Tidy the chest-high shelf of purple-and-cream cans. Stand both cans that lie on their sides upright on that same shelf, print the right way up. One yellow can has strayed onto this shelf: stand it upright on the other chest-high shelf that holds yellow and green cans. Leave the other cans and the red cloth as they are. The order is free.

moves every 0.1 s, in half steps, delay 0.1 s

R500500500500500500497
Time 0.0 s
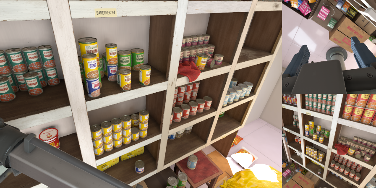C531 R409632324500600500526500597094e432583318

R512496509
R535490524
R560484543501506502500
R576480555505516504500
R589476564507520505500
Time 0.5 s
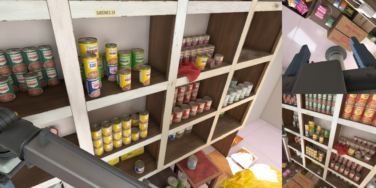C531 R418629331499600501529500596091e438581322

R590476563507518505500
R590478563506516506500
R592476562506516506500
R592476562505516504500
R589474561506516503500
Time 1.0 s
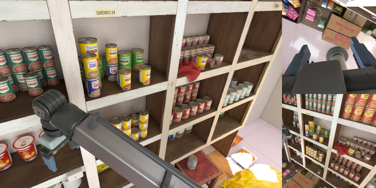C531 R442623348494600507544496590091e464576334

R589474561506516503500
R589476561506514503500
R589476561506516503500
R589476561507516505500
R590474563507516505500
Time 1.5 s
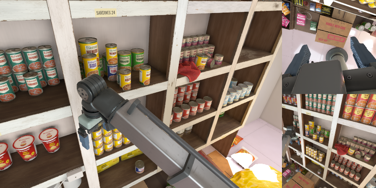C531 R466616364492599513557494582091e488571344

R590474563507516505500
R589474564507518505500
R589474561507518505500
R589474561507518505500
R589476564507518505500
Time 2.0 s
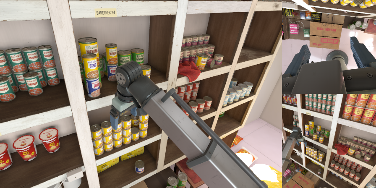C531 R491609381489597521570492571091e511566355

R590474566507518505500
R590474566509518507500
R590474566509518507500
R589474564507518505500
R591472567509518507500
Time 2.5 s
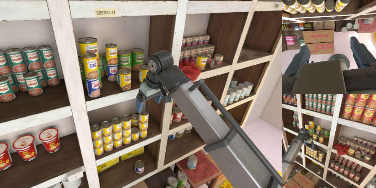C531 R514602398488595529581492558091e533562365

R587474565509518507500
R591474567510518506500
R589474568510520506500
R587472569509520507500
R584472569509518507500
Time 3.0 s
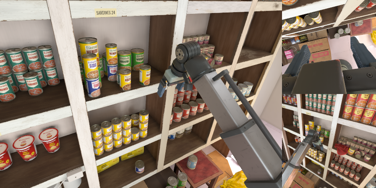C531 R538595416488591539590494543091e555558376

R585472570509518507500
R583474570509518507500
R583472574511518507500
R582472572511518507500
R580472576509518507500
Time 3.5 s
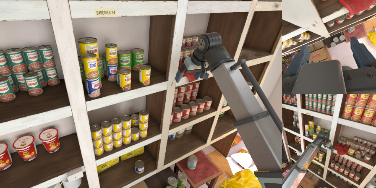C531 R561588436489587548596498527091e574553389

R577472580509518507500
R571472581509518507500
R571472586510518508500
R568472588510518508500
R563474584510520508500
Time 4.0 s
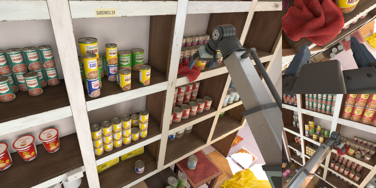C531 R581580457491582556599503511091e590548404

R551478572509518507500
R540484556507512505500
R525490534504508502500
R510496513
hold
